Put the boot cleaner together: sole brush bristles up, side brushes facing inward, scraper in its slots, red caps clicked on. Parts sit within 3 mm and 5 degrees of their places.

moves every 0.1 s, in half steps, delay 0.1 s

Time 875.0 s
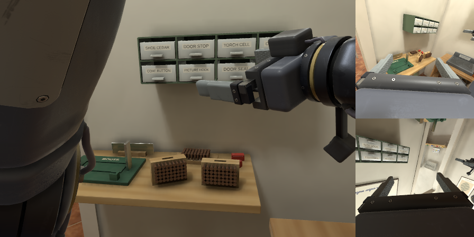C516 R518513356444507583422528445110e506466260 L387527383582507557558492419110e329450325

hold
R497502503497498497500
R492506510494496491500
R485512522487492483500
R480520534481488472496 L498498499
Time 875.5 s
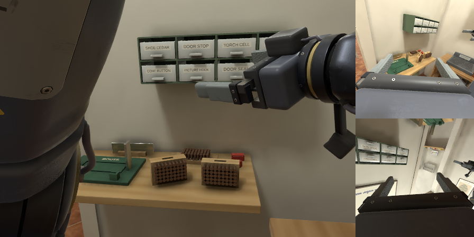C516 R517514358442514580425530441110e506463264 L387527383582507557558492419110e329450325

R474528546473484459500
R472534552471480450500 L498500499
R475538556472478445500
R479538555474474445500
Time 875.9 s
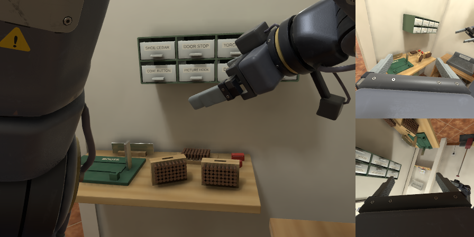C516 R512520368442544568443538427106e503455275 L387527383582507557558492419110e329450325

R483538554478472446500
R487540555482470445500
R490542556486468446500e436468623
R494542559487466448500e428476630
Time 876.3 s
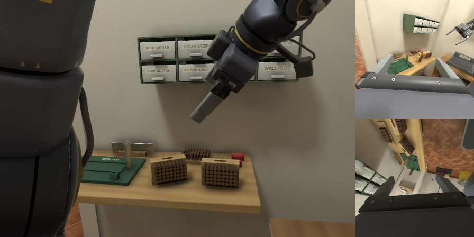C516 R509529379454574548476542412106e495446296 L387527383582507557558492419110e329450325

R495546563489464447500e432490622
R498548565493462448500
R500548564496460452500
R500546566498460453500
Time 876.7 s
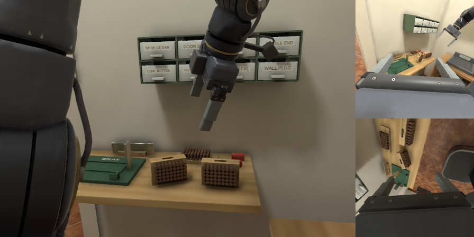C516 R508539393474591532515537408106e481444321 L387527383582507557558492419110e329450325

R499550570501456454500
R498552573501454456500
R498556573502454458500
R496558573505454462500
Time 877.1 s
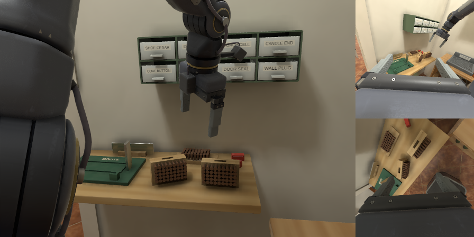C516 R508551410497596527558523422106e471450342 L387527383582507557558492419110e329449325

R494562576507452463500
R495564578508454467500
R493566578509456471500
R492570584510454473500
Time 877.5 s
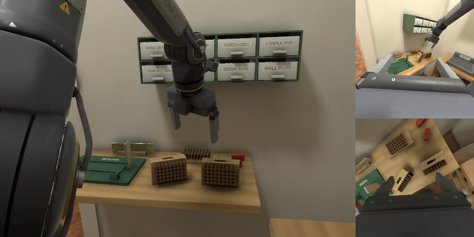C516 R507565426511594533584509447106e469459356 L387527383582507557558492419110e329449325

R493572588513458478500
R496572592516462482500
R502564588519468487500
R507554585520476491500
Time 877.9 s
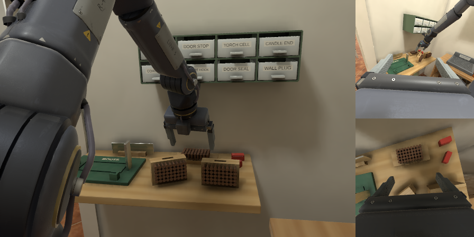C516 R506581445513589545596500473106e475473369 L387527383582507557558492419110e329449325

R513536569517486496500
R512520548512496499500
R509506527
hold
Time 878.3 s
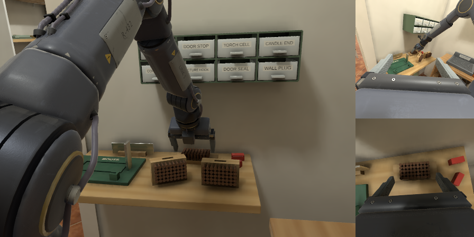C516 R508587456512584552598500479106e481482373 L387527383582507557558492419110e329449325

hold
R501496498502500500500
hold
R500500500
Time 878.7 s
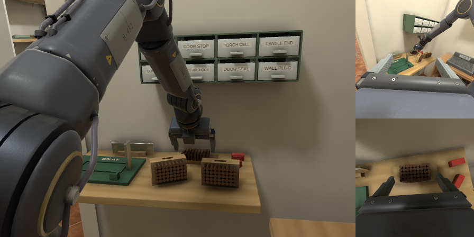C516 R508586456512584553598500479106e482482373 L387527383582507557558492419110e329449325

R502514510
R504526517
R505534521
R503530520
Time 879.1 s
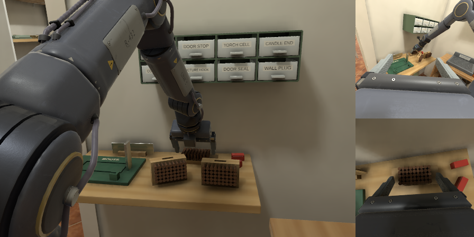C516 R509591460512584553598500479106e482487376 L387527383582507557558492419110e329449325

R502518510
hold
hold
R500498498500502500469
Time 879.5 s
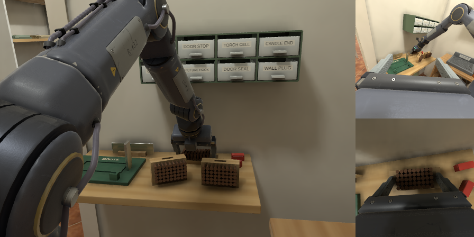C516 R509594461512584553598500479106e482490377 L387527383582507557558492419110e329449325

hold
hold
hold
hold
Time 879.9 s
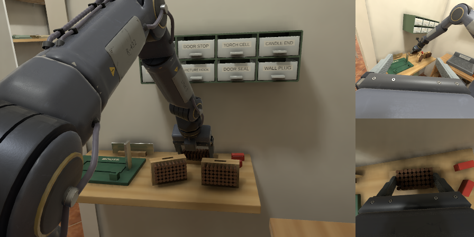C516 R509594461512584553598500478089e482490377 L387527383582507557558492419110e329449325

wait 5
R500496498
R500494498
hold
hold
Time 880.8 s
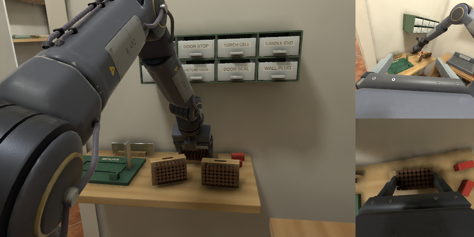C516 R509593461512584553598500478089e482490377 L387527383582507557558492419110e329449325

R501498498
hold
R499492494
R497482488
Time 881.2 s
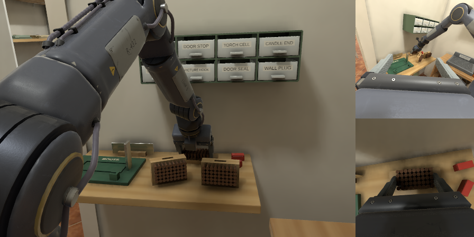C516 R509593461512584553598500478089e482489377 L387527383582507557558492419110e329449325

R488466476
R478448462
R464432449
R452422440
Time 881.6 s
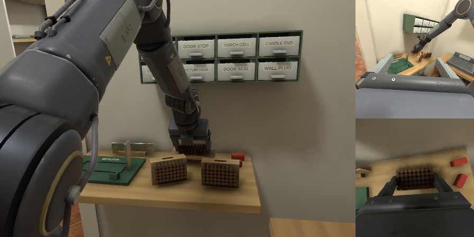C516 R506585456512584553598500478089e480482374 L387527383582507557558492419110e329449325

R440424441
R433428447
R421440458500500500500
R404446471e406458462
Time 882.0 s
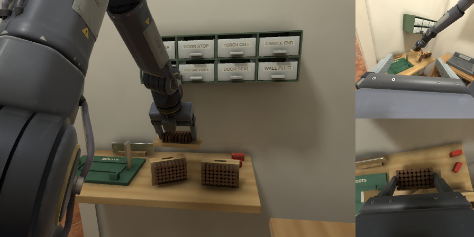C516 R494571445512584553598500478089e471466363 L387527383582507557558492419110e329449325

R389456485e389476470
R382466499500498500500e385492478
R384476507
R382476513500498500500
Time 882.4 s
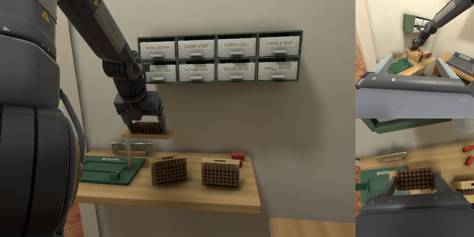C516 R468562443512584553598500479089e445460355 L387527383582507557558492419110e329449325

R380478516500498500500
R383482519
R400502519500498500500
R420530516
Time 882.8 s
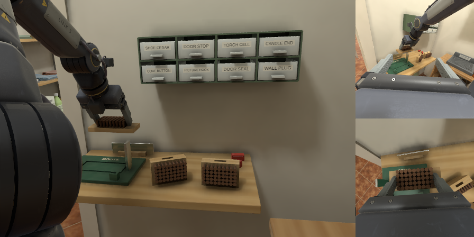C516 R444559447511584553598500480089e426466352 L387527383582507557558492419110e329449325

R443562510
R468584506
R488594501500498502500
R498588499
